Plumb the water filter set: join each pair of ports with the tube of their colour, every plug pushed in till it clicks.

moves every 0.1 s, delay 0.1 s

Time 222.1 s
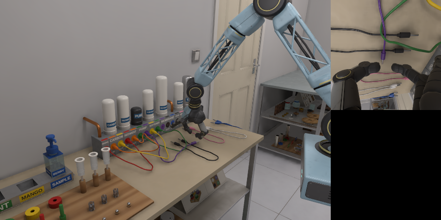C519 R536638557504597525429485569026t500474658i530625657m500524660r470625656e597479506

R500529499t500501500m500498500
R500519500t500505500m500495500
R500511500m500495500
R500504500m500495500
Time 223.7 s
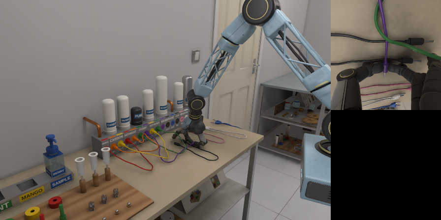C519 R536649557502596527429483568007t500483657i530611668m500513660r470611668e588485507

Ri500492505r500492505
R500493500i500492505r500492505
R500478501500499500500i500493503r500493504
R498460502500497500500t500521486i500496502m500466473
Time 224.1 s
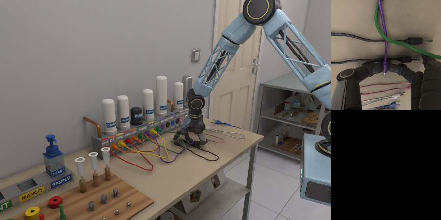C519 R536647557502596526429483568007t500482657i530601674m500513660r470601674e589485507

R497447502500495500500t500518489i500495502m500470478r500495502
R492451505500487500500t500515491i500492504m500474483r500494503
R485464511500475501500t500513492i500494503m500477485r500495502
R481482514500467502500t500516490i500497501m500473481
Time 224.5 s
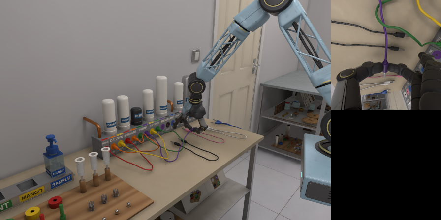C519 R534627558498596527419483557007t500482657i530593677m500513660r470594677e601475503

R483494513500467503500t500518488i500501499m500470478r500500499
R486501510500468504500t500520487m500467475r500501499
R488503509499470505500t500522485i500502499m500465471
R490504508498472505500e524511533
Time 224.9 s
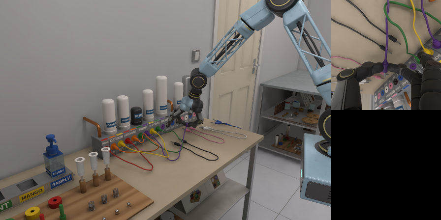C519 R526625563482596522403479513007t500482657i530593677m500513660r470593677e611475512

R490504508498473506500r500501500e523513531
R490503507498474507500e525516533
R491501507498476507500e529519537
R490499508497476508500e532523541
